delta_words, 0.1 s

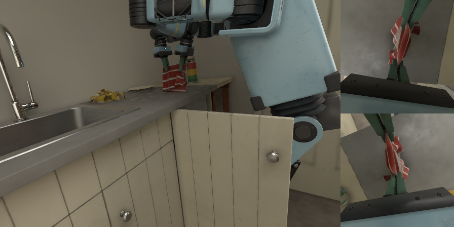R -20 21 1052, 15 98 -11, -63 1 -78, 4. L 58 30 988, -26 94 20, 63 0 78, 4. Base. Camera 1064, -3 26 96, 99 12 0

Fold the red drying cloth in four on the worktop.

R right 7 up 13 near 2 cw 4 tipright 1 close 4 L right 2 up 12 near 6 cw 4 close 3
